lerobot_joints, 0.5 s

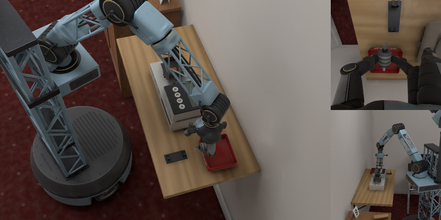R joints 64 39 -4 94 4 47 -136, 337 -657 923, 0 0 -100, 41 91 0, 29, tips 0 -31 175, 30 105 172, 0 21 177, -30 99 175. Torso joints 484. Camera -233 -1074 2230, 35 42 -84, 80 -60 3
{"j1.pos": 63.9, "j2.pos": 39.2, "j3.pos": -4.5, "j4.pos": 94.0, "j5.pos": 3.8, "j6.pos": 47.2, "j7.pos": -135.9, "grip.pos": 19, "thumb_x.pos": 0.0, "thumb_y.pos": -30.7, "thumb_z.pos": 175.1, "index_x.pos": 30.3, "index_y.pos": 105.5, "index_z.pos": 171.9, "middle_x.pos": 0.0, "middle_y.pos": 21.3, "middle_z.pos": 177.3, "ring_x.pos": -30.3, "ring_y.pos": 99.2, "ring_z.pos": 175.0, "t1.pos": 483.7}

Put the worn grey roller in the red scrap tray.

{"j1.pos": 60.2, "j2.pos": 46.2, "j3.pos": -5.0, "j4.pos": 85.8, "j5.pos": 4.9, "j6.pos": 47.8, "j7.pos": -132.3, "grip.pos": 9, "thumb_x.pos": 0.0, "thumb_y.pos": -7.6, "thumb_z.pos": 166.6, "index_x.pos": 30.3, "index_y.pos": 108.2, "index_z.pos": 170.1, "middle_x.pos": 0.0, "middle_y.pos": -11.3, "middle_z.pos": 162.0, "ring_x.pos": -30.3, "ring_y.pos": 99.0, "ring_z.pos": 175.1, "t1.pos": 484.3}
